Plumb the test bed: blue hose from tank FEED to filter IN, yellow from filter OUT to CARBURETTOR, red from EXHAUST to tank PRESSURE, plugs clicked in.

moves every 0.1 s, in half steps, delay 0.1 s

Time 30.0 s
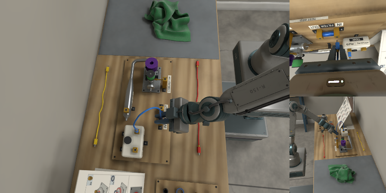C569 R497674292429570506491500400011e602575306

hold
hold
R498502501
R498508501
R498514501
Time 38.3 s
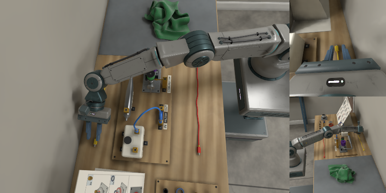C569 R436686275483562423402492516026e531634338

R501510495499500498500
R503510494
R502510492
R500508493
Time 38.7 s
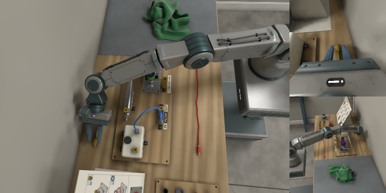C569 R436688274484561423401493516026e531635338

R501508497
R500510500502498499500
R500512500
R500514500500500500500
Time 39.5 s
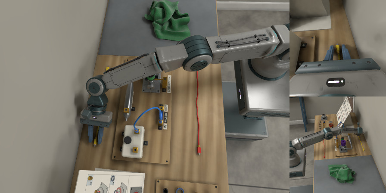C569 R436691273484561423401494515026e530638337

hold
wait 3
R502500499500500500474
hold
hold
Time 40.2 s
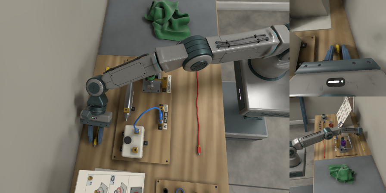C569 R437691273484562423401493515012e530638337

hold
R501496502
R502488503500498504500
R507474508501494509500
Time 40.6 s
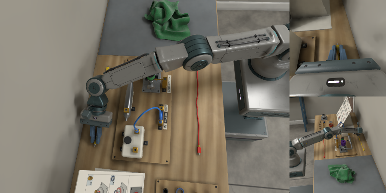C569 R437690273484561423401491514011e530636337

R515460514502486520500
R525448523504478530500
R535444528507470540500
R543450531509464548500
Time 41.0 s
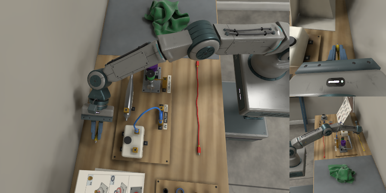C569 R443679278483560422406467496011e534620342

R549458529509460552500
R551464528510458554500
R553468527512458553500
R554472526514458552500
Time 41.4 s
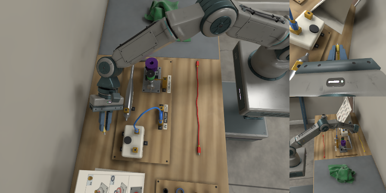C569 R452672283483559421426439471011e541604351

R557472527516458551500
R558472529516458551500
R559474531517460553500
R560476532519462553500
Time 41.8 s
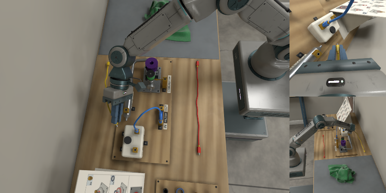C569 R464667289483561423466423446011e550591358

R558476533521462552500
R559478535523462551500
R560484537526464552500
R560488537527464551500
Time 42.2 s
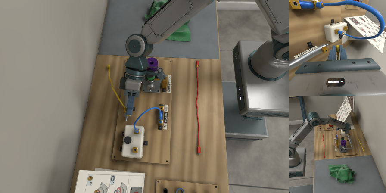C569 R479662298477567429518431430011e562579364

R561494534529464550500
R559504531531464549500
R558512529531464547500
R557520523533464546500
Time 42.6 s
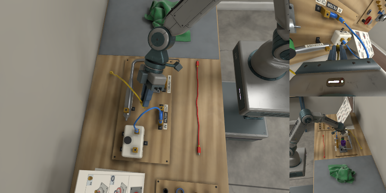C569 R490663303471572436553457427011e575571367

R556530516536464542500
R553538511534464536500e528484493
R543542507530470529500
R533542504524478521500
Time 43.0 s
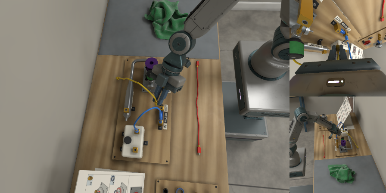C569 R501671306465577447579494439011e581567367

R519530501514486513500
R509518499507492505500
hold
R502502499
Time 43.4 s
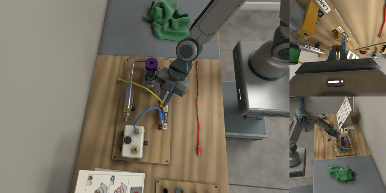C569 R503675306465579450582500443011e580568367

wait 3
R500502500
R499508498
R498514497
R499520498
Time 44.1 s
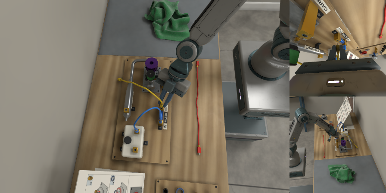C569 R503676305465579449582500443011e578569368

R500522500
R500520500
R500518500
R500520500500502500500
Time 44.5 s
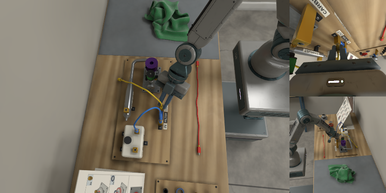C569 R503679305464578449582500443011e575571371

R500522500
R500524500
R500526500
R500526500
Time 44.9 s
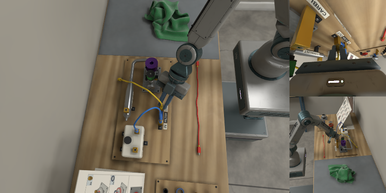C569 R503680305463577448582500442011e573573374

R500524500
R500526500
R500528500
hold
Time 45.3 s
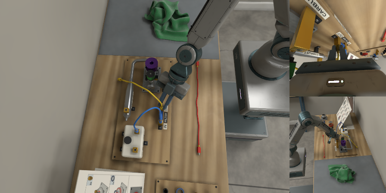C569 R503681305463577448582501442011e573573375

hold
R500520500
R500512500
R500506500
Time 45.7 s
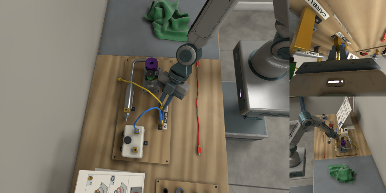C569 R503681305463577448582500442011e574573374

R500500500
hold
hold
hold
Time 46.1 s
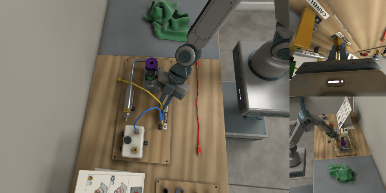C569 R503681305464578449582500442011e574572371

R500498500
R500496500
hold
hold
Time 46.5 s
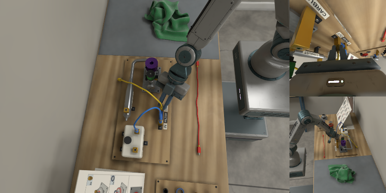C569 R503681305464579450582500442011e575572371

R500500500
hold
hold
hold
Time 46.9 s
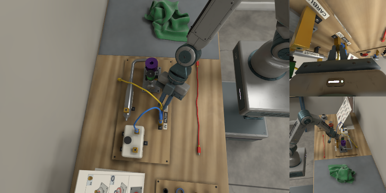C569 R503681305464579449582500442011e574572371

R500500500500500500515
hold
hold
hold
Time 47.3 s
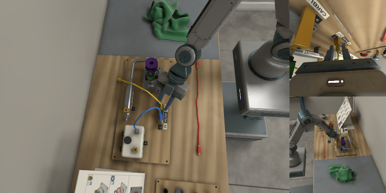C569 R503680305464579449582500442026e574572371

R502496503
R504488507
R508474514501498502500
R512454525504496502500
R510436538506492503500
